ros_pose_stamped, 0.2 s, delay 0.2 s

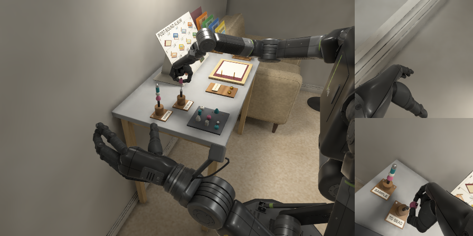R 602 -176 123, -5 7 -100, 100 0 -5, 8, tips 18 31 107, 18 62 108, 6 45 64, -10 42 57, -22 42 51. L 475 362 336, 76 -65 5, -60 -73 -32, 96, tips 15 12 123, 21 -106 124, 4 -106 125, -13 -107 122, -28 -104 102. Base. Camera 221 640 662, 34 -69 -64, -90 -43 -2
right_pose: {position: {x: 0.6020, y: -0.1756, z: 0.1229}, orientation: {x: -0.708, y: -0.705, z: -0.005, w: 0.043}}
right_gripper: {position: 0.0075}
right_thumb: {thumb_x: 0.0177, thumb_y: 0.0306, thumb_z: 0.1068}
right_index: {index_x: 0.0180, index_y: 0.0617, index_z: 0.1081}
right_middle: {middle_x: 0.0063, middle_y: 0.0446, middle_z: 0.0635}
right_ring: {ring_x: -0.0103, ring_y: 0.0421, ring_z: 0.0568}
right_little: {little_x: -0.0218, little_y: 0.0419, little_z: 0.0511}
left_pose: {position: {x: 0.4749, y: 0.3620, z: 0.3358}, orientation: {x: 0.601, y: -0.341, z: 0.710, w: 0.136}}
left_gripper: {position: 0.0960}
left_thumb: {thumb_x: 0.0150, thumb_y: 0.0119, thumb_z: 0.1231}
left_index: {index_x: 0.0211, index_y: -0.1056, index_z: 0.1242}
left_middle: {middle_x: 0.0040, middle_y: -0.1062, middle_z: 0.1253}
left_ring: {ring_x: -0.0126, ring_y: -0.1069, ring_z: 0.1215}
left_little: {little_x: -0.0282, little_y: -0.1044, little_z: 0.1022}
base: {forward: 0.0000, left: 0.0000, turn_left: 0.000}

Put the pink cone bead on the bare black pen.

right_pose: {position: {x: 0.6021, y: -0.1756, z: 0.0922}, orientation: {x: -0.708, y: -0.705, z: -0.006, w: 0.043}}
right_gripper: {position: 0.0000}
right_thumb: {thumb_x: 0.0177, thumb_y: 0.0337, thumb_z: 0.1049}
right_index: {index_x: 0.0184, index_y: 0.0571, index_z: 0.1061}
right_middle: {middle_x: 0.0063, middle_y: 0.0447, middle_z: 0.0634}
right_ring: {ring_x: -0.0101, ring_y: 0.0419, ring_z: 0.0571}
right_little: {little_x: -0.0213, little_y: 0.0415, little_z: 0.0518}
left_pose: {position: {x: 0.4749, y: 0.3620, z: 0.3358}, orientation: {x: 0.601, y: -0.341, z: 0.711, w: 0.135}}
